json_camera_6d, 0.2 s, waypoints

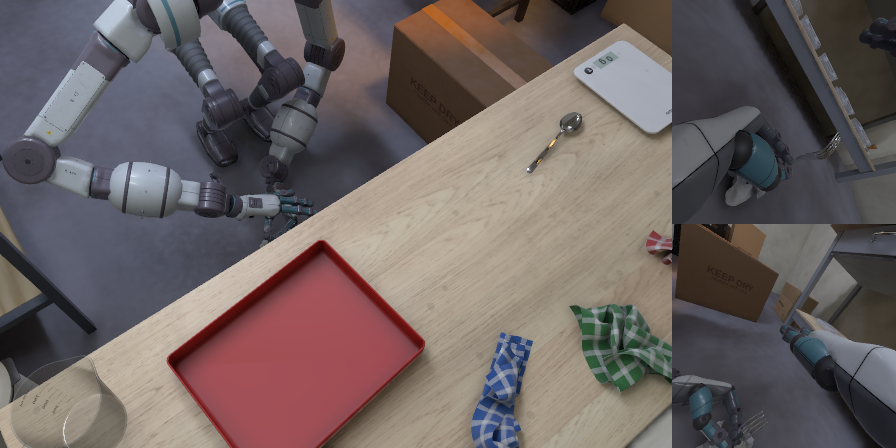R -184 -12 1775, 22 42 88, 97 -17 -16, 35, tips 73 128 92, 37 177 119, 7 190 126. L -218 44 1934, -47 81 -35, -86 -52 -3, 0, tips 22 -48 152, 31 -65 154, 6 -67 154. Base. Camera 1790, 0 -50 -87
{"right": {"position": [-0.184, -0.012, 1.775], "rotation": [-0.087, -0.890, 0.447, 0.972, -0.175, -0.159], "gripper": 0.035, "thumb": [0.073, 0.128, 0.092], "index": [0.037, 0.177, 0.119], "middle": [0.007, 0.190, 0.126]}, "left": {"position": [-0.218, 0.044, 1.934], "rotation": [0.204, -0.281, -0.938, -0.856, -0.515, -0.032], "gripper": 0.000, "thumb": [0.022, -0.048, 0.152], "index": [0.031, -0.065, 0.154], "middle": [0.006, -0.067, 0.154]}, "base": [0.000, 0.000, 0.000]}

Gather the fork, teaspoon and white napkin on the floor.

{"right": {"position": [-0.167, -0.001, 1.793], "rotation": [-0.021, -0.883, 0.470, 0.956, -0.155, -0.249], "gripper": 0.035, "thumb": [0.073, 0.128, 0.092], "index": [0.037, 0.177, 0.119], "middle": [0.007, 0.190, 0.126]}, "left": {"position": [-0.218, 0.044, 1.934], "rotation": [0.204, -0.282, -0.937, -0.856, -0.515, -0.032], "gripper": 0.000, "thumb": [0.028, -0.078, 0.139], "index": [0.029, -0.044, 0.143], "middle": [0.007, -0.058, 0.149]}, "base": [0.000, 0.000, 0.000]}
